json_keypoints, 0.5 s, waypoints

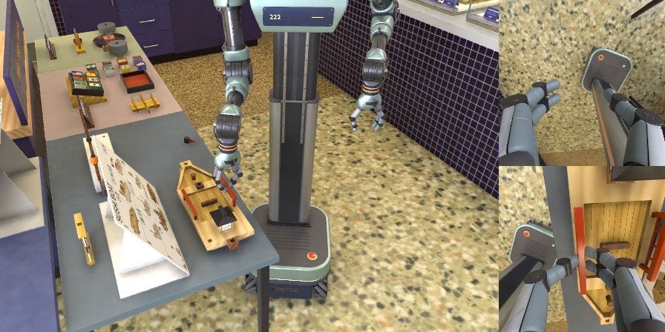R 423 -215 107, 4 -6 -100, 52 -85 7, 5, tips 0 -12 145, 12 10 146, -12 10 147. L 101 277 165, 0 2 -100, 28 -96 -2, 64, tips 0 41 145, 12 -40 146, -12 -40 146. Base. Camera 1543 -3 1024, -80 -10 -59, -10 99 -2
{"right": {"points": [418.5, -207.2, 226.5, 416.6, -204.2, 105.8, 429.7, -225.6, 107.7], "thumb": [0.0, -12.0, 144.6], "index": [11.5, 10.3, 146.3], "middle": [-11.5, 10.3, 146.6]}, "left": {"points": [100.8, 275.1, 285.1, 112.6, 236.6, 164.4, 89.1, 317.5, 165.7], "thumb": [0.0, 41.4, 145.3], "index": [11.5, -39.9, 146.3], "middle": [-11.5, -39.9, 146.3]}, "base": [0.0, 0.0, 0.000]}

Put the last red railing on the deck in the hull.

{"right": {"points": [418.3, -208.1, 222.0, 417.6, -207.3, 101.6, 427.9, -224.3, 103.0], "thumb": [0.0, 10.5, 132.7], "index": [11.5, -7.3, 137.8], "middle": [-11.5, -8.3, 138.0]}, "left": {"points": [101.3, 275.2, 285.0, 113.2, 236.3, 164.4, 89.4, 318.2, 165.7], "thumb": [0.0, 42.0, 145.3], "index": [11.5, -40.2, 146.3], "middle": [-11.5, -40.2, 146.3]}, "base": [0.0, 0.5, 0.000]}
